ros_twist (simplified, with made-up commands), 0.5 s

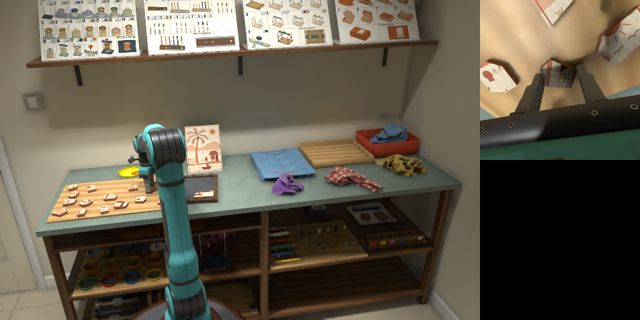R 417 449 33, 0 0 -100, 93 38 0, 50. Base. Camera -784 -725 905, 79 45 -42, 48 -88 -3

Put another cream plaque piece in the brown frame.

twist: {linear: {x: 0.011, y: -0.067, z: 0.082}, angular: {x: 0.00, y: 0.01, z: 1.18}}
gripper: {position: 0.044}
cmd_vel: {linear: {x: 0.000, y: 0.000}, angular: {z: 0.000}}
